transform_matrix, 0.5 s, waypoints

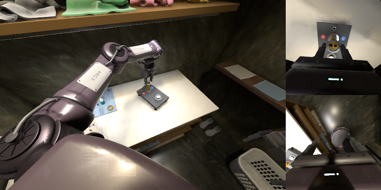R 356 -301 294, 0 0 -100, -87 -50 0, 110. L 655 275 164, 0 0 -100, 94 -33 0, 50. Base. Camera 124 36 689, 56 31 -77, 48 -88 0
right matrix: 0.501 -0.865 0.001 0.356 -0.865 -0.502 0.000 -0.301 0.001 -0.001 -1.000 0.294; gripper: 0.110
left matrix: 0.328 0.945 0.000 0.655 0.945 -0.328 0.000 0.275 0.000 0.001 -1.000 0.164; gripper: 0.050
base: 0.000 0.000 0.000

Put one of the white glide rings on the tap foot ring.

right matrix: 0.509 -0.861 -0.001 0.355 -0.861 -0.509 0.002 -0.301 -0.002 0.000 -1.000 0.293
left matrix: 0.327 0.945 0.001 0.655 0.945 -0.327 0.000 0.275 0.001 0.001 -1.000 0.154; gripper: 0.040
